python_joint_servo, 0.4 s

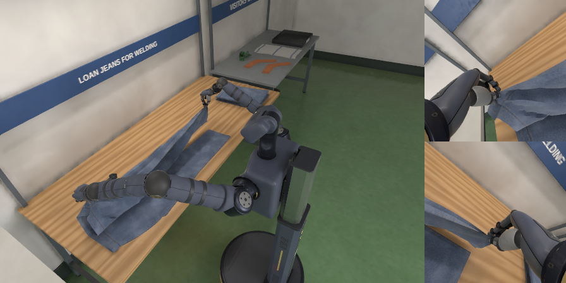R joints 71 53 -38 72 60 -76 6, 674 -449 230, 11 0 -99, 99 0 11, 0, tips 16 38 125, 25 49 125, 6 47 125, -10 43 56, -22 41 51. L joints -45 144 0 67 12 19 133, 698 486 219, 24 0 -97, -97 0 -24, 0, tips 17 -49 124, 24 -61 125, 4 -33 117, -10 -43 56, -22 -42 51. Torso joints 622. Base. Camera -240 824 1184, 44 -64 -63, -84 -54 -4
right.servo_j([1.232, 0.921, -0.663, 1.258, 1.046, -1.326, 0.108])
right.gripper.move(0.000)
right.move_thumb(0.016, 0.038, 0.125)
right.move_index(0.025, 0.049, 0.125)
right.move_middle(0.006, 0.047, 0.125)
right.move_ring(-0.010, 0.043, 0.056)
right.move_little(-0.022, 0.041, 0.051)
left.servo_j([-0.783, 2.517, -0.007, 1.165, 0.217, 0.329, 2.313])
left.gripper.move(0.000)
left.move_thumb(0.017, -0.049, 0.124)
left.move_index(0.024, -0.061, 0.125)
left.move_middle(0.004, -0.033, 0.117)
left.move_ring(-0.010, -0.043, 0.056)
left.move_little(-0.022, -0.042, 0.051)
torso.move(0.622)
base.move(0.000, 0.000, 0.000)

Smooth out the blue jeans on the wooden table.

right.servo_j([1.297, 0.861, -0.671, 1.148, 1.020, -1.309, 0.056])
right.move_thumb(0.020, 0.077, 0.104)
right.move_index(0.017, 0.030, 0.115)
right.move_middle(0.004, 0.032, 0.114)
right.move_ring(-0.010, 0.044, 0.056)
right.move_little(-0.021, 0.041, 0.051)
left.servo_j([-0.859, 2.520, 0.054, 1.052, 0.234, 0.341, 2.297])
left.move_thumb(0.020, -0.080, 0.105)
left.move_index(0.021, -0.043, 0.118)
left.move_middle(0.004, -0.031, 0.116)
left.move_ring(-0.011, -0.043, 0.056)
left.move_little(-0.021, -0.041, 0.052)
